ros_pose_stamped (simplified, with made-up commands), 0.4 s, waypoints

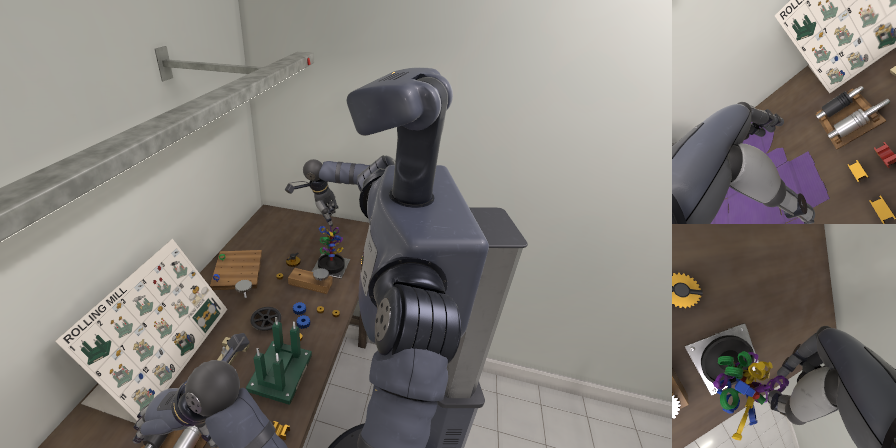R 205 -603 181, -39 44 -81, 7 -86 -50, 9, tips 15 29 124, 15 62 126, 7 44 66, -10 41 59, -21 40 54. L 455 239 289, 0 0 -100, -95 30 0, 96, tips 15 12 123, 21 -106 124, 4 -106 125, -13 -107 122, -28 -104 102. Base. Camera 190 622 981, -1 -84 -55, -100 0 1
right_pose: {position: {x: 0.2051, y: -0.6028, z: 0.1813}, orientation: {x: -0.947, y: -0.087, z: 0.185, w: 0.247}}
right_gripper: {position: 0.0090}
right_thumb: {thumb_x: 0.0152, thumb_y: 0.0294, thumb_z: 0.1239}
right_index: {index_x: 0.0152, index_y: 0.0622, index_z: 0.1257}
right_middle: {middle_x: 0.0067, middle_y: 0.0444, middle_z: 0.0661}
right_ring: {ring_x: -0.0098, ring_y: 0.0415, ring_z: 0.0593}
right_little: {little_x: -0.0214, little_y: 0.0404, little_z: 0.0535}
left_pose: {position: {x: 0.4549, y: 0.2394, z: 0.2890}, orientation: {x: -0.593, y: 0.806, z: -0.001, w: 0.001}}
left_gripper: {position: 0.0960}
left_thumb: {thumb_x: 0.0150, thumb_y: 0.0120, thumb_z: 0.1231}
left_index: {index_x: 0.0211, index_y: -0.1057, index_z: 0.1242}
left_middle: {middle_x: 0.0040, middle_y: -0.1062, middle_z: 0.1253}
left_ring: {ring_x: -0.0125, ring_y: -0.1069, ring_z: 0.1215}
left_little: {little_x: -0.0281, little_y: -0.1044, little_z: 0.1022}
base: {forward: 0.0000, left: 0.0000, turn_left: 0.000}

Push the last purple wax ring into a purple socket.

right_pose: {position: {x: 0.2052, y: -0.6029, z: 0.1814}, orientation: {x: -0.947, y: -0.087, z: 0.185, w: 0.247}}
right_gripper: {position: 0.0080}
right_thumb: {thumb_x: 0.0152, thumb_y: 0.0288, thumb_z: 0.1239}
right_index: {index_x: 0.0152, index_y: 0.0623, index_z: 0.1258}
right_middle: {middle_x: 0.0067, middle_y: 0.0445, middle_z: 0.0662}
right_ring: {ring_x: -0.0100, ring_y: 0.0412, ring_z: 0.0598}
right_little: {little_x: -0.0208, little_y: 0.0405, little_z: 0.0541}
base: {forward: -0.0001, left: -0.0001, turn_left: 0.000}
